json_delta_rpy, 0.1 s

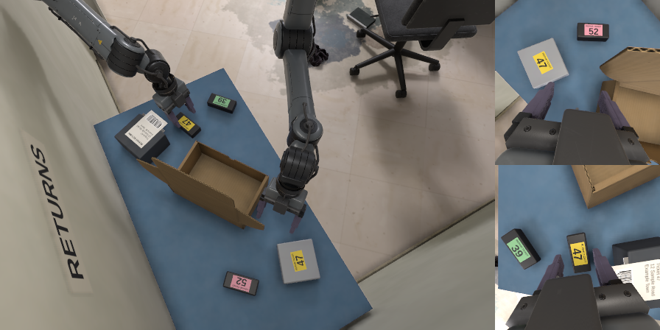R 323 -26 71, 8 26 -96, 95 -31 0, 58. L 529 370 110, 47 0 -88, -3 -100 -1, 86. Camera 726 384 988, -33 -16 -93, -39 92 -2

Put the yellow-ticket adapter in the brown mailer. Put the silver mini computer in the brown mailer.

{"left": {"position": {"x": 16.4, "y": 14.7, "z": -5.4}, "rotation": {"roll": -0.3, "pitch": -1.4, "yaw": -0.2}}}
